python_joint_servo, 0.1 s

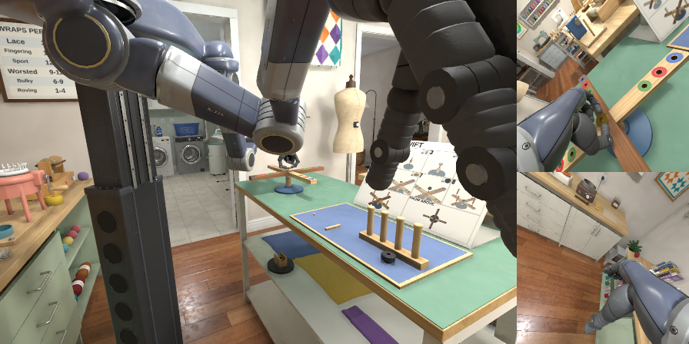R joints -26 69 57 104 -73 -89 1, 468 -394 332, 2 1 -100, 41 -91 0, 96, tips 15 -12 123, 21 106 124, 4 106 125, -13 107 122, -28 104 102. L joints 89 34 -4 72 32 -85 -53, 218 682 111, -1 -2 -100, -88 -48 2, 12, tips 18 -29 107, 17 -66 107, 6 -45 63, -11 -43 56, -22 -42 51. Torso joints 678. Base. Camera 409 -523 375, -27 94 -22, 96 27 -4
right.servo_j([-0.458, 1.207, 0.991, 1.807, -1.273, -1.548, 0.013])
right.gripper.move(0.096)
right.move_thumb(0.015, -0.012, 0.123)
right.move_index(0.021, 0.106, 0.124)
right.move_middle(0.004, 0.106, 0.125)
right.move_ring(-0.013, 0.107, 0.122)
right.move_little(-0.028, 0.104, 0.102)
left.servo_j([1.549, 0.594, -0.078, 1.260, 0.564, -1.482, -0.916])
left.gripper.move(0.012)
left.move_thumb(0.018, -0.029, 0.107)
left.move_index(0.017, -0.066, 0.107)
left.move_middle(0.006, -0.045, 0.063)
left.move_ring(-0.011, -0.043, 0.056)
left.move_little(-0.022, -0.042, 0.051)
torso.move(0.678)
base.move(0.000, 0.000, 0.000)

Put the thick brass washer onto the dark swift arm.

right.servo_j([-0.459, 1.207, 0.990, 1.807, -1.274, -1.549, 0.014])
left.servo_j([1.548, 0.589, -0.077, 1.248, 0.564, -1.467, -0.924])
left.gripper.move(0.000)
left.move_thumb(0.018, -0.040, 0.102)
left.move_index(0.019, -0.056, 0.102)
left.move_middle(0.007, -0.045, 0.063)
